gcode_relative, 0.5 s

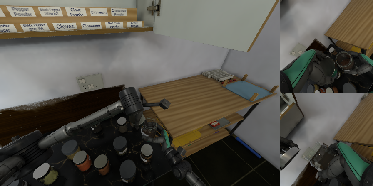R 440 -43 967, 42 91 -1, 91 -42 1, 71, tips 15 3 124, 21 89 125, 4 89 125, -13 90 122, -27 92 108. L 420 12 1080, -1 1 -100, -100 -1 1, 66, tips 15 -7 125, 21 -87 125, 4 -87 125, -13 -81 122, -27 -83 109. Base. Head 0 36. Camera 94 0 1469, 81 0 -59, 0 -100 0

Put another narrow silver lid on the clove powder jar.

T1 G91 G1 X0.0 Y0.0 Z0.0 A0.0 B0.0 C0.0 S55.9
T2 G91 G1 X13.3 Y-51.4 Z23.2 A-0.2 B0.2 C-6.8 S50.8
